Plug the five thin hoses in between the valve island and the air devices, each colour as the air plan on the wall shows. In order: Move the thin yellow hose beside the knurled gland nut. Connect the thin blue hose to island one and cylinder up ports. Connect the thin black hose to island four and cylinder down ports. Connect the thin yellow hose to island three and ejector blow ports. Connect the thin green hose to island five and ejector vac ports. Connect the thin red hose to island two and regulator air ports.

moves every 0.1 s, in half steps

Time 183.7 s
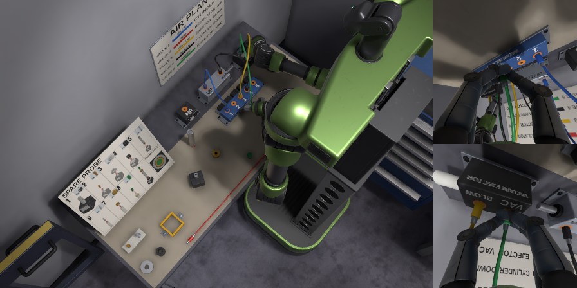C569 R514943530454582534466519408000t500492643i512494640m488513647e609886455 L523940458472584547404479480000t500510645i512501643m488487647e534884353

Lt500488495i500504498
Rt500526484i500492495m500470485
Rt500524486i500493496m500471486
R501494499t500527483i500490494m500468484
Rt500530479i500488491m500466481
Ri500488492
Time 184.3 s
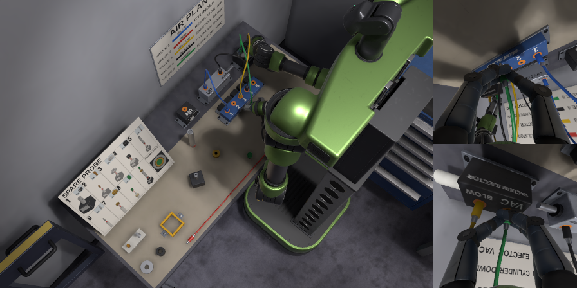C569 R514943530454582533466518408000t500492643i512495640m488514648e609886455 L523940458472584547404479480000t500510645i512501643m488487647e534884353

R501498499t500530480
Rt500529480
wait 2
Rt500519489i500493495m500478490
Rt500503499i500499500m500496499
Rt500499500i500501500m500501500
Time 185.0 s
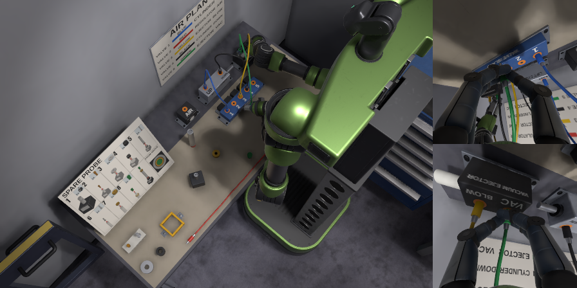C569 R514943530454582534466519408000t500491644i512496641m488515648e609885455 L523940458472584547404479480000t500510645i512501643m488487647e534884353

Rt500497500i500503500m500502500
Rt500496500i500504500m500503500
Rt500493500i500511502m500505499
Rt500494501i500516505m500503499
Rt500495501i500516505m500501499
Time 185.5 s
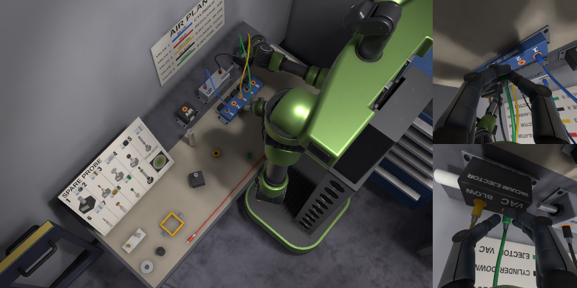C569 R514943530454582534466519408013t500484644i512508643m488520647e609885455 L523940458472584547404479480000t500510645i512501643m488487647e534884353

Rt500497501i500512503m500499499
Rt500498501i500507502
R503498497m500499500
R503492494i500502501
R506482491i500502501 L501498499
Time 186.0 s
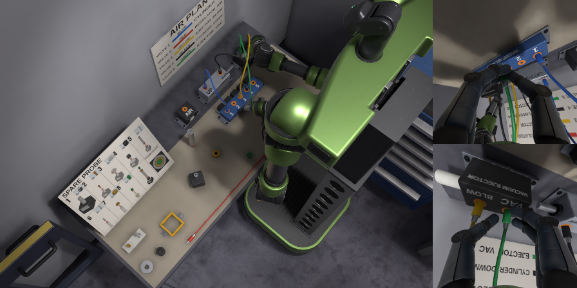C569 R514942530454582534466519408020t500481645i512517646m488519647e609885455 L523940458472584547404479480000t500510645i512501643m488487647e534884353

R513466487 L501494499
R521450484503500497500 L501488501500498497500
R531440483506498491500 L500476508503492489500
R541434484510496484500 L500470517504486479500
R549432490513496476500 L499472530508480469500
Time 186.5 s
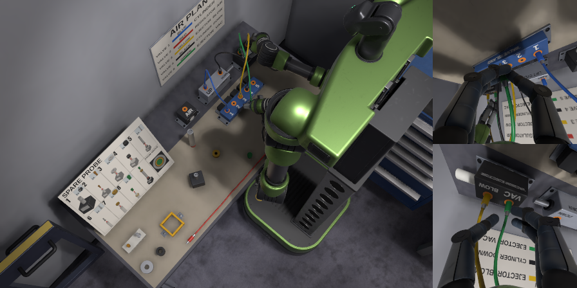C569 R519932527458583536468523408020t500481645i512518647m488518647e614885453 L523936460476585547404486476000t500510645i512501643m488487647e535884354

R565428494510496467500 L500480545510476465500
R586416498501502465500 L502490564510474470500
R610406499493502468500 L509494582510474482500
R629402501487500479500 L522492589510478499500
R641400502490492487500 L532492590510480513500
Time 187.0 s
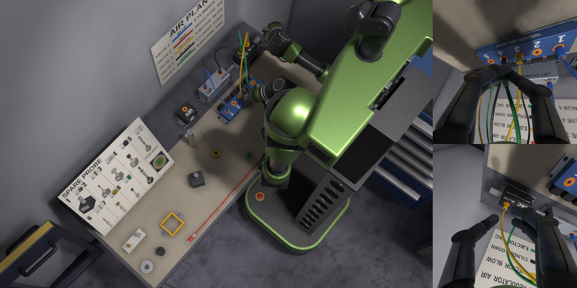C569 R539915527475591534474528408020t500481645i512518647m488518647e620885449 L524934474480585549409502459000t500510645i512501643m488487647e538885367

R647402502501486484500 L534496587509482523500
R640410501514480474500 L530506580506482528500
R619426499522478460500 L520516571497482528500
R592448498524478453500 L509522557490482524500
R566466498522478452500 L500522542483482517500t500487495i500505498m500522489
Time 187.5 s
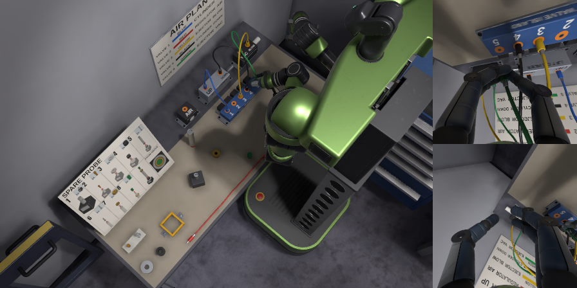C569 R564900527489591540494540408020t500481645i512518647m488518647e632882437 L528937489459579545416486448000t500510645i512501643m488487647e543884388

R548482500520480455500 L495520531480484509500t500484493i500507497m500524488
R537494500518480462500 L494522523482484502500t500481491i500510495m500527486
R528506497515482470500 L496526513484486499500t500480490i500510494m500527485
R521518496510486479500 L497530506489490497500t500484492i500506496m500525487
R514522494507492487500 L497530500493494496500t500488495i500503498m500522489
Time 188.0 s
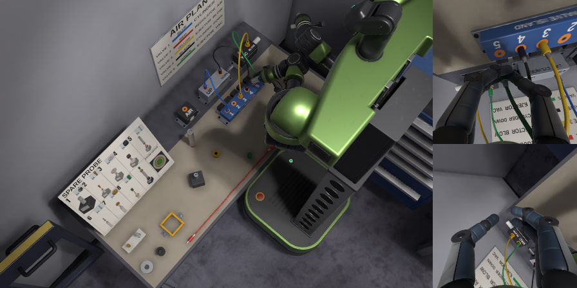C569 R571900528505587549515548414020t500481645i512518647m488518647e637880434 L527942493454583532421478442000t500509645i512503642m488487646e547879403

R507518496 L497520497496496496500t500489495i500502499m500521490
hold
L500502497t500488495i500503498
hold
hold
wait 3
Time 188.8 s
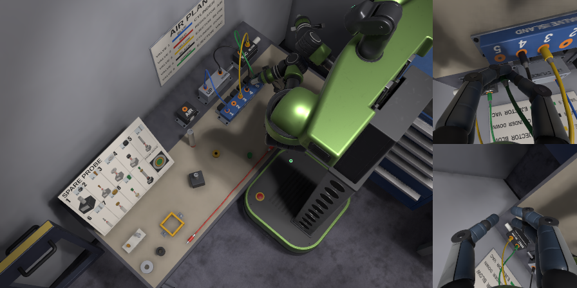C569 R571902528505586550517549414020t500481645i512518647m488518647e639879433 L527944493455584530422479442000t500510645i512502642m488487646e547879405

R499496496
hold
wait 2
L500500497494500500500
L500500497489498500500
L501502499484498499500
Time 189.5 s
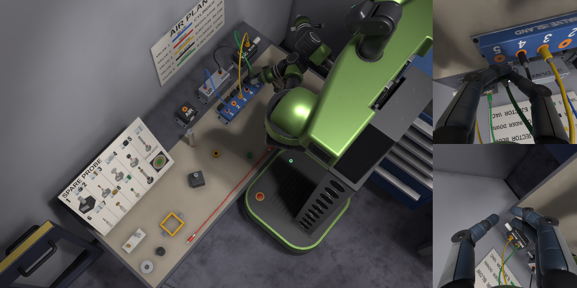C569 R571902527506586550517549414020t500481645i512518647m488518647e639879433 L527945493455585528422477442000t500510645i512502642m488487646e547878406

L501504501482496499500
L501504501482496499500
L500502500484496499500
L501500499490498499500
hold
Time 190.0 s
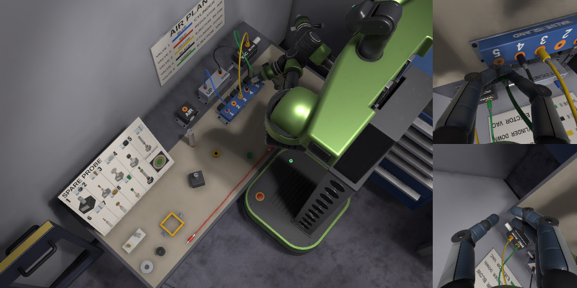C569 R571902528505586550517549414020t500481645i512518647m488518647e639879433 L527945493455587518423472443000t500510645i512502642m488487646e548875413

hold
hold
hold
hold
hold
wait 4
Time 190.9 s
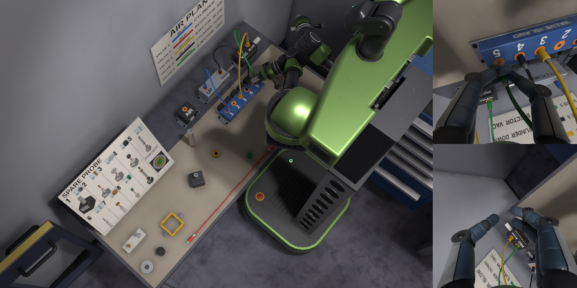C569 R571902528505586550517549414020t500481645i512518647m488518647e639879433 L527945493455588517423471443000t500510645i512503642m488487646e548875413

L500504497
L500510497499500501500
L499512499
L500512500
L501512499
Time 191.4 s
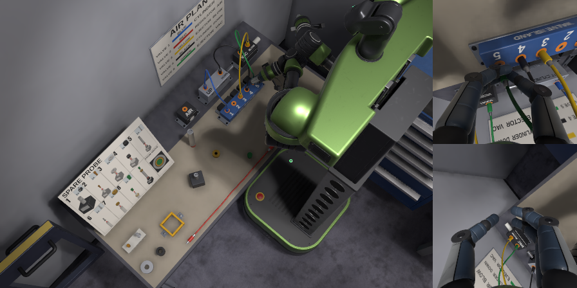C569 R571902528505586550517549414020t500481645i512518647m488518647e639879433 L527948493454588516423470443000t500510645i512503642m488487646e548874415

L501512499
hold
Lt500485493i500505498m500521490
R500500497 Lt500481491i500507496m500524488
Lt500478488i500510494m500527486
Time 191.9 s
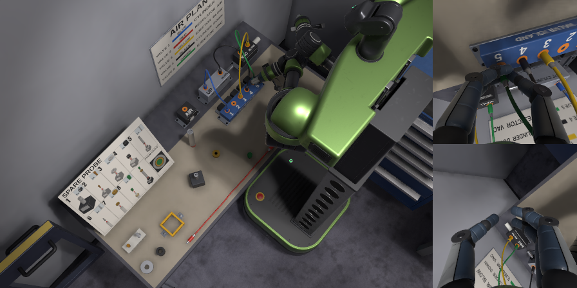C569 R571902527505586550517549414020t500481645i512518647m488518647e639879433 L527948493454587516423471443000t500510645i512503642m488487646e549873416

L499504496500500500500t500475486i500512493m500529484
Lt500472483i500513491m500532482
L499504496t500470481i500515490m500534480
hold
R500498497 L499506496501500499500
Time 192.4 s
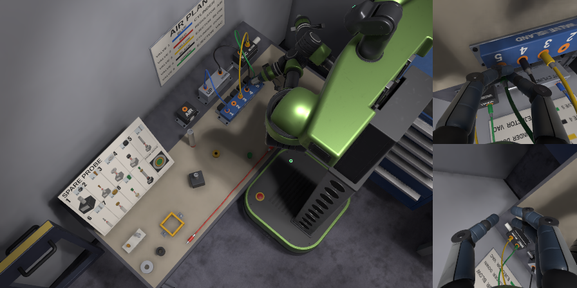C569 R571902527505586550517549414020t500481645i512518647m488518647e639879433 L527949493454587517423471443000t500508644i512506641m488487646e549874416

L497510494503500497500
L497516494
L496522493
L497522494
L497526492499500499500
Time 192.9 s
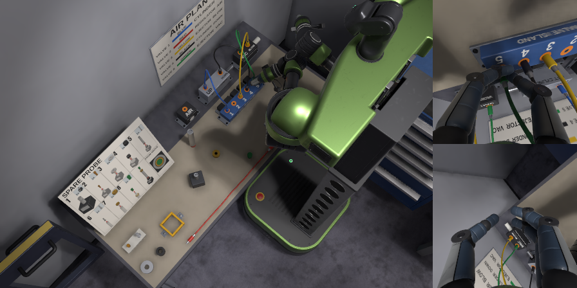C569 R571902527505586550517549414020t500481645i512518647m488518647e639879433 L527950493455587518423472442000t500508644i512506641m488487646e548874415

L497528492
L496528493t500468478m500530485
hold
hold
hold
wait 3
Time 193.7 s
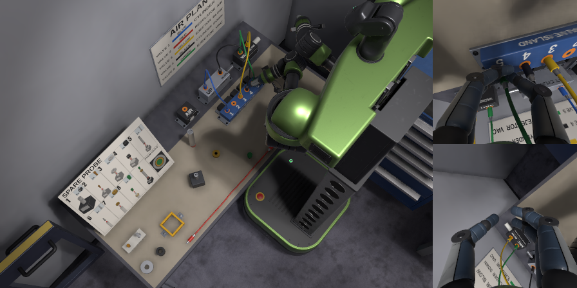C569 R571902527505586550517549414020t500481645i512518647m488518647e639879433 L527952493455587519423473442000t500508644i512506641m488487646e549873416

L496510496
L494500497
L490486501
L490480501
Lt500473481
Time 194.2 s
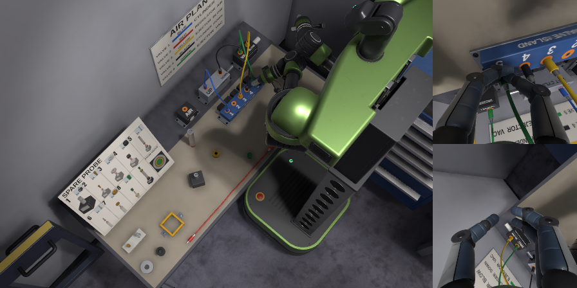C569 R571902528505586550517549414020t500481645i512518647m488518647e639879433 L527952492456588517423472443000t500504642i512506641m488487646e548874415

Lm500531483
L494488503
Lt500475482m500533482
hold
hold
L500498497500500500500
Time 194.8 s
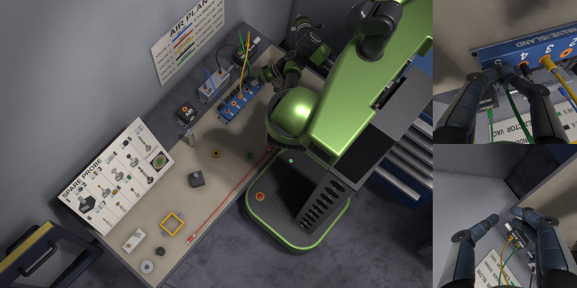C569 R571902527505586550517549414020t500481645i512518647m488518647e639879433 L527951492456588517422472443000t500503642i512506641m488486647e548874415

hold
hold
hold
L500498497500500500500
hold
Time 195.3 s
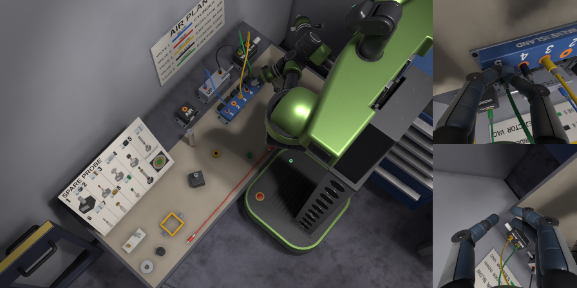C569 R571902527505586550517549414020t500481645i512518647m488518647e639879433 L527951492456589516422472444000t500503642i512506641m488486647e548874415

hold
L499498499t500476482i500513491
Lt500477482i500512491
Lt500481487i500510493m500527486
Lt500494496i500503498m500511496
Lt500509504i500497502m500496502
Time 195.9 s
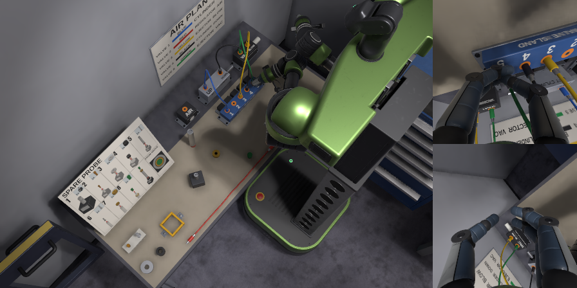C569 R571902528505586550517549414020t500481645i512518647m488518647e639879433 L528951493457589517422472444000t500497637i512506640m488492645e548874415

Lt500511504i500495502m500493502
Lt500511503i500493502m500493501
Lt500511502i500491502m500494500
Lt500521504i500475506m500489499
Lt500523505i500471508m500488499
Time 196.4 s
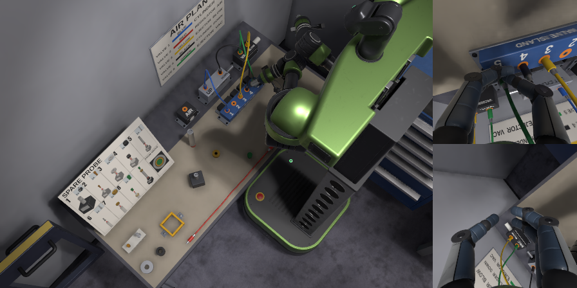C569 R571902527505586550517549414020t500481645i512518647m488518647e639879433 L527951492456589516422472444000t500504638i512505638m488481647e548874415

Lt500523506i500469509m500492499
Lt500511503m500500501
Li500487504m500503501
L500498500501500501500t500501501i500487503
L499492504503498503500t500500502i500487504m500502500
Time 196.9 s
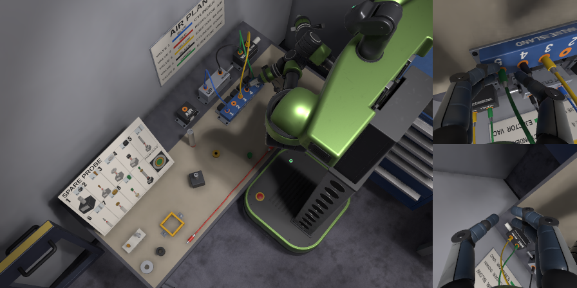C569 R571902527505586550517549414020t500481645i512518647m488518647e639879433 L527951492456588516422472444029t500526644i512483644m488476647e548874415

L500488506t500499502i500486504
L503486503t500499501i500488504
L504486499t500499500
L504486496i500494501
L506486494i500497500
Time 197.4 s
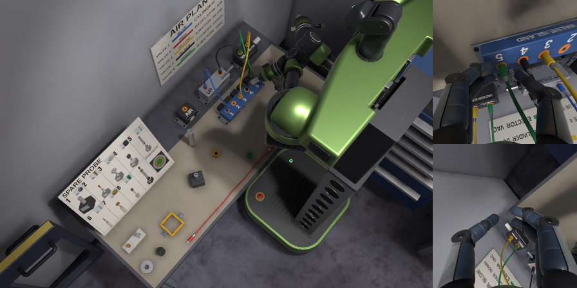C569 R571902528506586550517549414020t500481645i512518647m488518647e639879433 L528948493455588517423472443034t500525646i512470649m488477647e548874415

L506484494t500499500i500504499
L506484494i500507499
L504486496i500507499
Li500504499
hold
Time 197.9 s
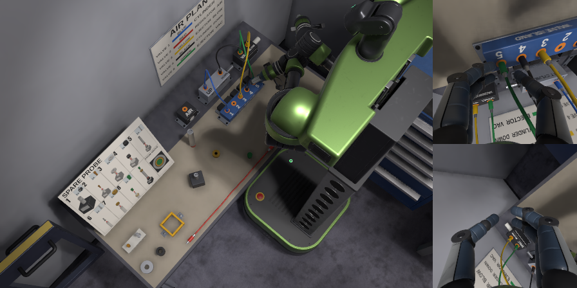C569 R571902527505586550517549414020t500481645i512518647m488518647e639879433 L529946493455588517423472443031t500524646i512476647m488477647e549875413

hold
R497502492496498499500t500498500i500502500m500501500 L510496482497504497500t500497500i500504500m500504500
R496504487493496496500 L518494467493510496500t500495499i500504499m500504499
R491508483491492494500 L518494450486516494500t500484494i500512496m500512496
R491508480493490493500 L511496443477524494500t500495499i500504499m500504499
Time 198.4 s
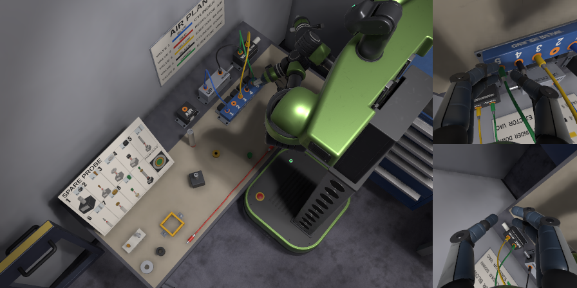C569 R570903526506588547520545413023t500480645i512520647m488519647e638879434 L531945488458589515419471448013t500514643i512484645m488484645e548877409

R490510479491488492500 L500502432469530495500t500489496i500509497m500510497
R489514477491488489500 L491504421460534497500t500506503i500497502m500497502
R486518475490484487500 L481506405452536500500
R483522472490480485500 L472508388445534502500
R480530469489474483500 L460512370439530502500
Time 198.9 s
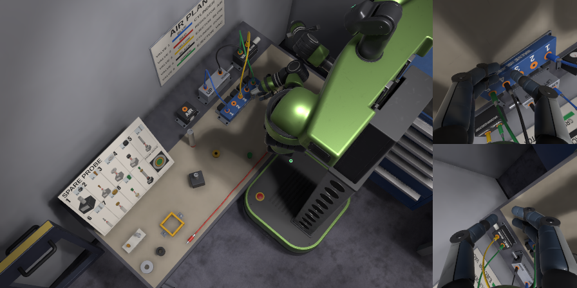C569 R568906521509590542533538413023t500479645i512520647m488519647e639879435 L528946470461592497410461479018t500518645i512483646m488483647e545882396

R477536463489470477500 L448516356436526496500
R474544461491464472500 L434518350436522488500
R470550459497458466500 L423516351439518476500
R470556459503450460500 L418512355442520471500
R470558459508446458500 L420506359445524468500
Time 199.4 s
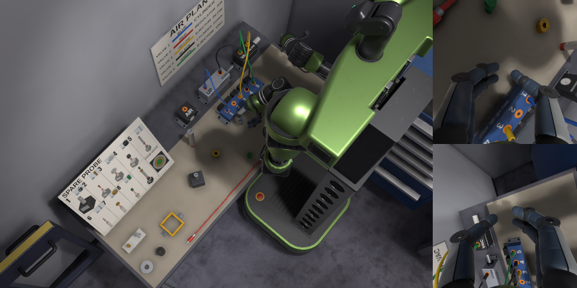C569 R562916514517589543562524425023t500479645i512520647m488519647e641880439 L514949441469588464405471509019t500519645i512482647m488482647e540885378

R471558461512444456500 L430498369447530471500
R471558461515444456500 L438492375449534475500
R474558461517444455500 L450488383449538483500
R476558459520444455500 L457486387449538489500
R476560459520444455500 L464486391449538492500
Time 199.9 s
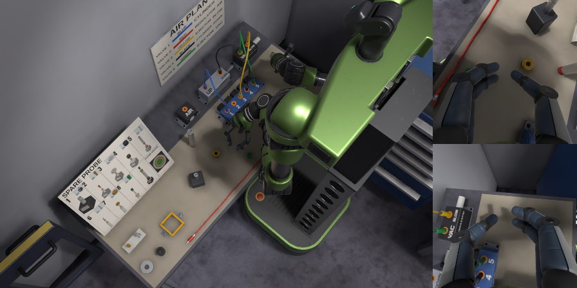C569 R557928507524576561590506457023t500479645i512520647m488519647e644879446 L503947416471575441408493538019t500519645i512482647m488482647e539885360

R477560458520444455500 L470486391450534490500
R479560459520446457500 L474488393455530486500
R481556459520448460500 L477490398459528482500
R486550463518452465500 L481494405466524480500
R487544468517458469500 L485496415469522480500
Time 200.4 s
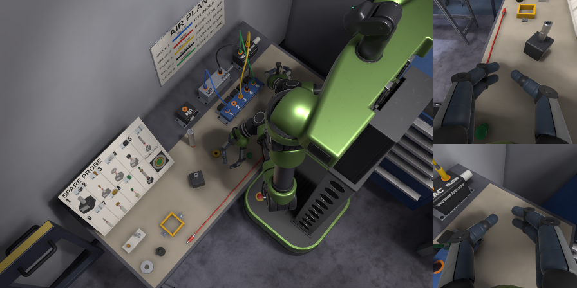C569 R553939499518559578598482491023t500479645i512520647m488519647e643880453 L498945395464559428418517554019t500519645i512482647m488482647e541882346

R490538473515464473500 L488498427474520483500
R491532477513470479500 L490498439476518487500
R496526482510476482500 L494498452480516492500
R497520486507482487500 L496498465483514494500
R500512492504488493500 L498498479
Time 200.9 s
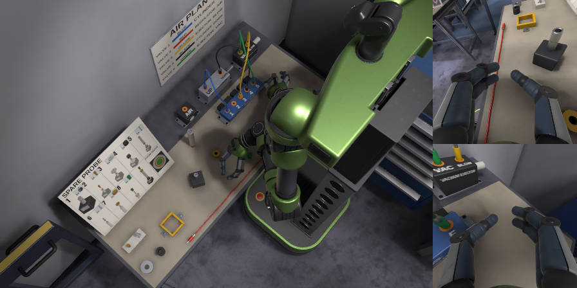C569 R551944496510551586595468507023t500479645i512520647m488519647e642880457 L496945384460551424426531560019t500519645i512482647m488482647e544879337

hold
hold
L501500499
R500500500
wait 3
R500500500 L501500501
hold
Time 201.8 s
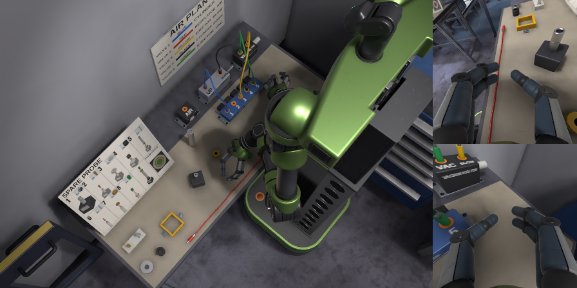C569 R551945495509550586594468509023t500479645i512520647m488519647e643880457 L496945383459550424427532560019t500519645i512482647m488482647e544879336

hold
R501500501 B499502499
B496509496
B492519492
L500502494500500500500 B487529488
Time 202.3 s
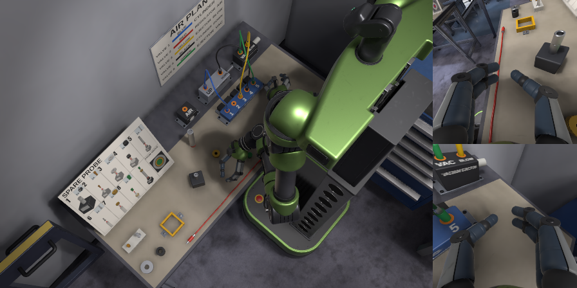C569 R551945492510551586594468508023t500479645i512520647m488519647e642880453 L494944381458550424428533561019t500519645i512482647m488482647e542879333

R497496492501500499500 B483538485
B480546482
L499500496 B478553479
R500500497 B475558476
B474561474
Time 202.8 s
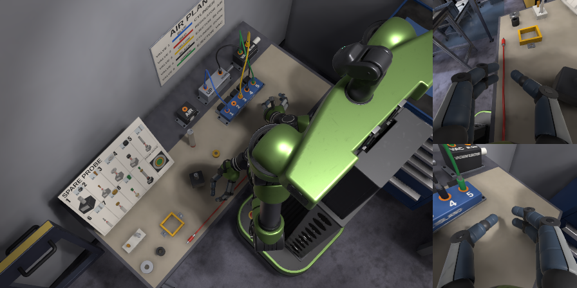C569 R549945467517550585595467500023t500479645i512520647m488519647e637880424 L484945360453550427433533566019t500519645i512482647m488482647e529879312

B473564473
B473565473
B473563474
B474560475
B476556477
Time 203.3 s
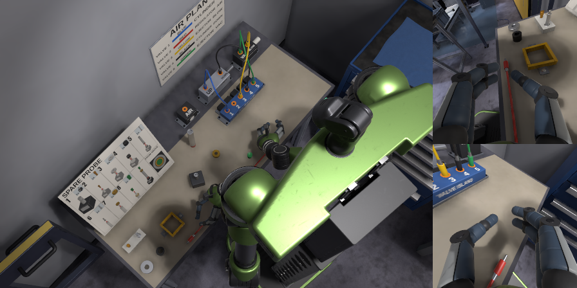C569 R543945436525550583594467491023t500479645i512520647m488519647e627880385 L468945336446550432439533573019t500519645i512482647m488482647e509879284

B478550479
B481542482
B485534486
B489525490
B494515494
